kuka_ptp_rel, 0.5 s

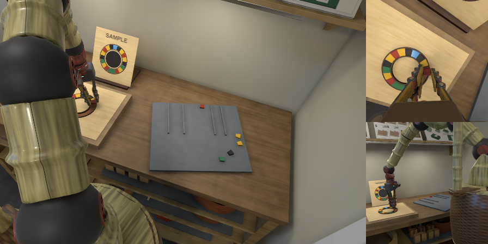R joints -47 43 30 69 -10 38 12, 512 469 952, 7 -7 -99, 67 -73 10, 21. Torso joints 415. Base. Camera -10 -185 1768, 60 24 -76, 49 -86 11

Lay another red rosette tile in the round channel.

PTP_REL {A1 -0.40, A2 0.71, A3 -0.35, A4 -0.78, A5 -0.13, A6 0.84, A7 0.00}
GRIP(16.3)
